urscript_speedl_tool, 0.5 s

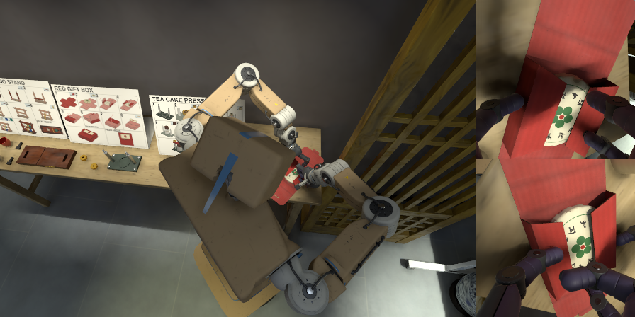R 218 1108 494, -19 92 35, -45 -40 80, 0, tips 0 0 146, 0 12 108. L 202 1114 573, 28 95 -12, 88 -31 -36, 61, tips 0 38 138, 0 -39 139. Base. Camera 1148, -5 88 48, 100 5 0

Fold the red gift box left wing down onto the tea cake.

speedl(in_tool([0.000, 0.000, 0.000, 0.00, 0.00, 0.00]), a=5) # right
rq_move(238) # right
set_thumb([0.000, 0.000, 0.000]) # right
set_index([0.000, 0.000, 0.000]) # right
speedl(in_tool([0.014, -0.035, -0.016, 0.00, 0.00, 0.00]), a=5) # left
rq_move(144) # left
set_thumb([0.000, 0.000, 0.000]) # left
set_index([0.000, 0.000, 0.000]) # left
set_base([0.000, 0.000, 0.000])
